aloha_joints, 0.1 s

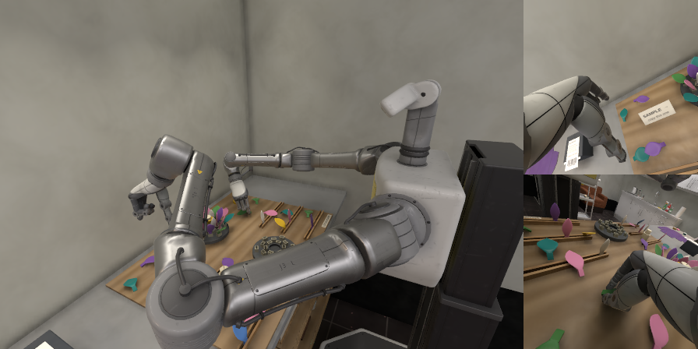R joints 71 32 -53 54 111 -105 -81, 664 -168 27, -23 -9 -97, -55 83 5, 0, tips 17 38 134, 17 63 135, 7 47 76, -11 44 67. L joints 63 70 -40 116 64 -91 61, 662 322 260, -1 0 -100, -99 -12 1, 73, tips 9 10 133, 17 -111 135, 7 -47 80, -11 -43 71. Torso joints 629. Base. Camera 101 726 641, 44 -81 -38, -88 -47 -3
[1.104, 1.223, -0.692, 2.030, 1.112, -1.587, 1.071, 0.70, 0.009, 0.010, 0.133, 0.017, -0.111, 0.135, 0.007, -0.047, 0.080, -0.011, -0.043, 0.071, 1.234, 0.555, -0.926, 0.937, 1.940, -1.839, -1.413, 0.00, 0.017, 0.038, 0.134, 0.017, 0.063, 0.135, 0.007, 0.047, 0.076, -0.011, 0.044, 0.067, 0.629, 0.000, 0.000, 0.000]

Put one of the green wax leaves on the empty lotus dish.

[1.104, 1.224, -0.691, 2.031, 1.113, -1.588, 1.071, 0.70, 0.009, 0.010, 0.133, 0.017, -0.113, 0.135, 0.006, -0.047, 0.080, -0.011, -0.043, 0.072, 1.234, 0.583, -0.913, 1.016, 1.956, -1.845, -1.391, 0.00, 0.017, 0.043, 0.133, 0.018, 0.059, 0.134, 0.007, 0.047, 0.073, -0.011, 0.045, 0.065, 0.629, 0.000, 0.000, 0.000]
